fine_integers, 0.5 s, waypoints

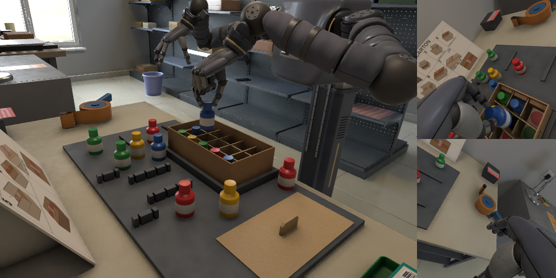R 472 -246 191, 0 0 -100, 100 0 0, 96, tips 15 -12 123, 21 106 124, 4 106 125, -13 107 122, -28 104 102. L 530 197 169, 0 0 -100, -96 27 0, 9, tips 15 -29 124, 15 -62 125, 7 -45 63, -10 -41 57, -22 -41 52. Base. Camera 824 847 386, -38 -83 -41, -91 41 3
47202,-24551,19115,-22212,-22211,7,9600,1495,-1202,12307,2111,10563,12425,395,10632,12533,-1254,10667,12163,-2813,10435,10223,52953,19697,16932,-18940,25046,-17,941,1499,-2906,12393,1535,-6183,12511,664,-4510,6255,-1006,-4119,5701,-2164,-4128,5159,0,0,0

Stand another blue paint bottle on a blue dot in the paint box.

47242,-24626,19080,-22211,-22210,5,9600,1492,-1200,12307,2112,10562,12425,393,10631,12533,-1256,10666,12164,-2814,10434,10224,53073,20010,16338,-18938,25026,13,0,1607,-3920,12130,1719,-5111,12214,660,-4513,6240,-1072,-4257,5567,-2142,-4179,5095,-8,1,1
